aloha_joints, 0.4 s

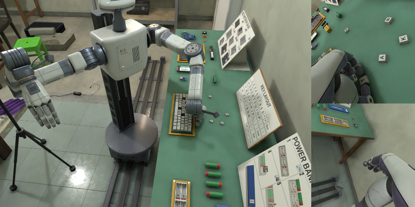R joints -44 84 91 104 92 -100 9, 383 -522 310, 0 0 -100, 100 0 0, 96, tips 15 -12 123, 21 106 124, 4 106 125, -13 107 122, -28 104 102. L joints 93 4 -115 55 97 -108 164, 597 115 0, 0 0 -100, 44 -90 0, 14, tips 18 -26 106, 17 -67 108, 6 -44 74, -10 -40 66, -21 -39 59. Torso joints 602. Camera 1094 -559 896, -58 44 -68, 62 78 -2
[1.617, 0.064, -2.001, 0.959, 1.690, -1.879, 2.865, 0.15, 0.018, -0.026, 0.106, 0.017, -0.067, 0.108, 0.006, -0.044, 0.074, -0.010, -0.040, 0.066, -0.021, -0.039, 0.059, -0.770, 1.471, 1.587, 1.820, 1.598, -1.740, 0.151, 1.00, 0.015, -0.012, 0.123, 0.021, 0.106, 0.124, 0.004, 0.106, 0.125, -0.013, 0.107, 0.122, -0.028, 0.104, 0.102, 0.602]

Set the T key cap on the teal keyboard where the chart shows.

[1.614, 0.064, -2.002, 0.961, 1.687, -1.876, 2.863, 0.06, 0.018, -0.031, 0.106, 0.018, -0.058, 0.108, 0.006, -0.044, 0.073, -0.010, -0.040, 0.066, -0.021, -0.039, 0.060, -0.770, 1.471, 1.587, 1.820, 1.598, -1.740, 0.151, 1.00, 0.015, -0.012, 0.123, 0.021, 0.106, 0.124, 0.004, 0.106, 0.125, -0.013, 0.107, 0.122, -0.028, 0.104, 0.102, 0.602]
